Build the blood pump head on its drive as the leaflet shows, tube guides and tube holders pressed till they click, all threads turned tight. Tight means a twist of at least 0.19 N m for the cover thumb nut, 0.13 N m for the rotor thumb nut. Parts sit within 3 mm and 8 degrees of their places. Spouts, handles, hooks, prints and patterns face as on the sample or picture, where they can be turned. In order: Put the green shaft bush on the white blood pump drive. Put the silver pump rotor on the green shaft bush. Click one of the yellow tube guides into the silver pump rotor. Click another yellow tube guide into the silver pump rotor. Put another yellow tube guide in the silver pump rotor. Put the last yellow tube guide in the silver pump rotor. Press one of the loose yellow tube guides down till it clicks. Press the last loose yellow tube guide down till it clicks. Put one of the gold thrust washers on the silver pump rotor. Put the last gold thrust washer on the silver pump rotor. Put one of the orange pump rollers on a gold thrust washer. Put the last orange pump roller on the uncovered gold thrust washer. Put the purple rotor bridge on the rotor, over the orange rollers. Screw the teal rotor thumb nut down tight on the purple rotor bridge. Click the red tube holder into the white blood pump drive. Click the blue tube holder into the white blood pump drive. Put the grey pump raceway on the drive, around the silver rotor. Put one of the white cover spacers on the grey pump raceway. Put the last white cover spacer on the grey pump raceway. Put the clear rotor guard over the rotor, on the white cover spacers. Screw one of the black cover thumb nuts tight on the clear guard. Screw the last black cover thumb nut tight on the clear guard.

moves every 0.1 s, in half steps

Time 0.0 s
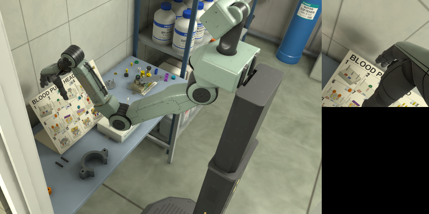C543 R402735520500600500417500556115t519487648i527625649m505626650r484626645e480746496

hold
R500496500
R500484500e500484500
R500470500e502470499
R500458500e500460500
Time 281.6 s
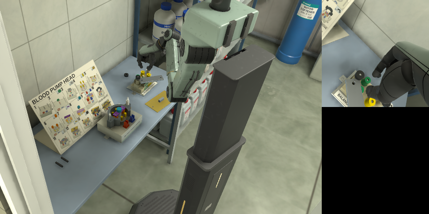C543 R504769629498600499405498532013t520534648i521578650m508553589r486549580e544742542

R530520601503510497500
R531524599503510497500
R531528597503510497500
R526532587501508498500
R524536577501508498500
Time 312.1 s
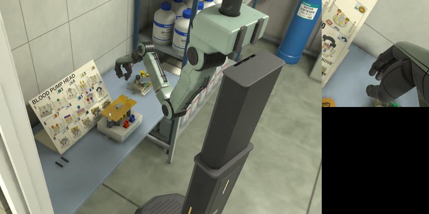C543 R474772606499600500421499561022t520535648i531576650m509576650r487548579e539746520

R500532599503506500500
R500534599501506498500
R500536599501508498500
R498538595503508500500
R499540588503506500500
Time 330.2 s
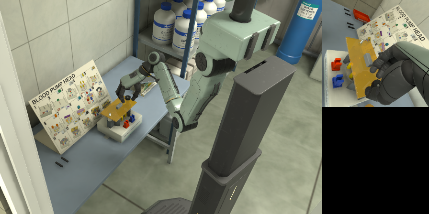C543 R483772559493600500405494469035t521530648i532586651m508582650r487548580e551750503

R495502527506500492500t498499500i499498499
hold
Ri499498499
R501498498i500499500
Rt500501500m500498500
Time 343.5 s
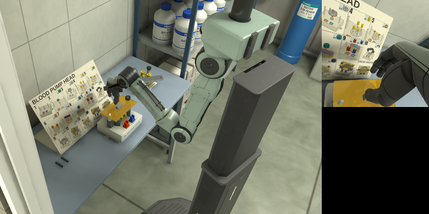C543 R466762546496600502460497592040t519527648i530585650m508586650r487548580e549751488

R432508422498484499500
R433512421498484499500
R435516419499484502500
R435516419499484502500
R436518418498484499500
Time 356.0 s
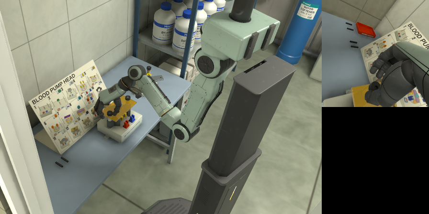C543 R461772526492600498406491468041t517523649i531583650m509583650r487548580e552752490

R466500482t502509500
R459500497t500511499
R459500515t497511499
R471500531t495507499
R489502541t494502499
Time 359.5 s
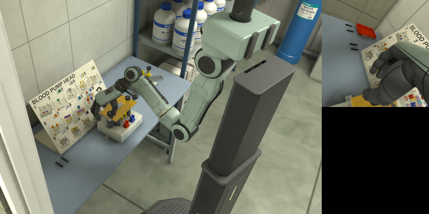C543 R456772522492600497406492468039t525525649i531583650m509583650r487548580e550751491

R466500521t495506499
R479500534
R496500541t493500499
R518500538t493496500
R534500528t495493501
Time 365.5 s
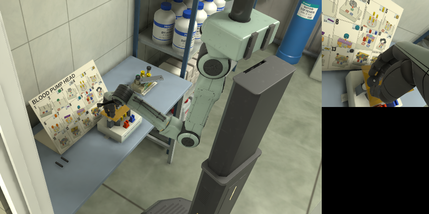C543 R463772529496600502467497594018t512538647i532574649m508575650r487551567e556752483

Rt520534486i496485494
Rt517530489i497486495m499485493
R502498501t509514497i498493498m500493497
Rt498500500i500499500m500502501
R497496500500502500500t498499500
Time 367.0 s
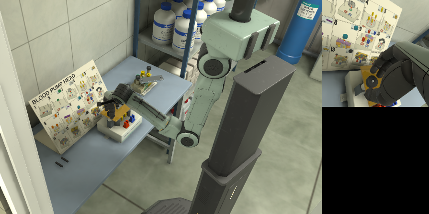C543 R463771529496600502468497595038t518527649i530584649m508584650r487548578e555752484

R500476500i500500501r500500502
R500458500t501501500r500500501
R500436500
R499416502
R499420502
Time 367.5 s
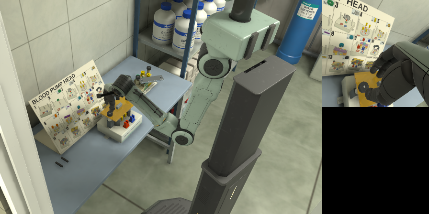C543 R463757529495600502468497595037t519528649i530584650m508584650r487548580e548751485

R500438500
R500462500
hold
R500498500
hold
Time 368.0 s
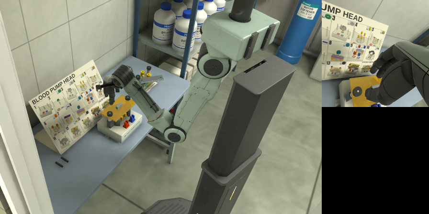C543 R463748529496600502468497595037t519528649i530584650m508584650r487548580e541750487

hold
B495500500
B483500500
B469500500
B459500500
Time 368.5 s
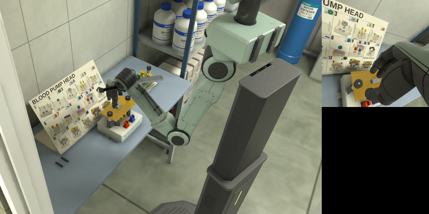C543 R469748523496600501468498595037t519528649i530584650m508584650r487548580e546750482

B454500500
B453500500
B458500500
B467500500
B481500500
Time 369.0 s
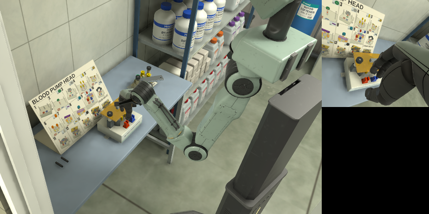C543 R485748505496600502468497595037t519528649i530584650m508584650r487548580e562750464

hold
hold
hold
hold
hold
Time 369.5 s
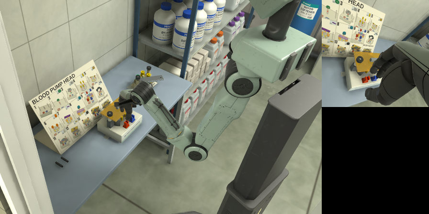C543 R484748506496600502468497595037t519528649i530584650m508584650r487548580e562750463

hold
hold
hold
hold
hold
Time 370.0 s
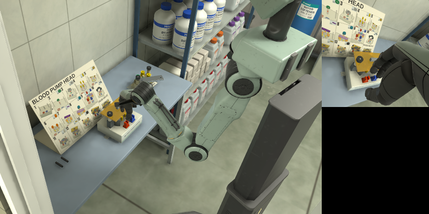C543 R484748506496600502468497595037t519528649i530584650m508584650r487548580e562750463

hold
hold
hold
hold
hold
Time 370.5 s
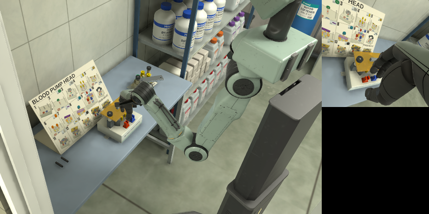C543 R484748506496600502468497595037t519528649i530584650m508584650r487548580e562750463

hold
hold
hold
hold
hold
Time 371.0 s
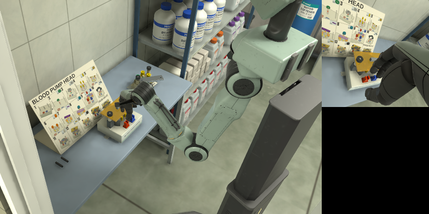C543 R485748505496600502468497595037t519528649i530584650m508584650r487548580e562750463

done
